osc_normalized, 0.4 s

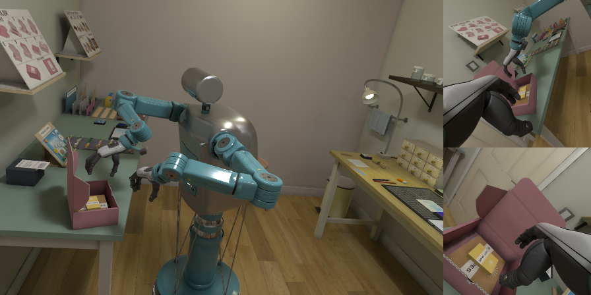R 527 31 952, 23 -5 -97, 97 7 23, 71, tips 15 4 124, 21 91 126, 4 90 125. L 419 267 981, 2 -26 -97, -52 82 -23, 52, tips 15 -13 124, 21 -81 126, 4 -80 125. Base. Camera 721 1292 1570, -46 -82 -34, -89 43 16

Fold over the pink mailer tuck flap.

[0.035, -0.042, 0.317, 0.070, -0.435, -0.013, -1.00, -0.001, -0.131, -0.046, 0.001, 0.138, -0.054, -0.001, 0.140, -0.046, 0.520, -0.027, 0.052, -0.275, 0.097, 0.202, 0.05, 0.001, -0.013, 0.000, 0.000, 0.015, 0.000, 0.000, 0.006, 0.000, 0.000, 0.000, 0.000]
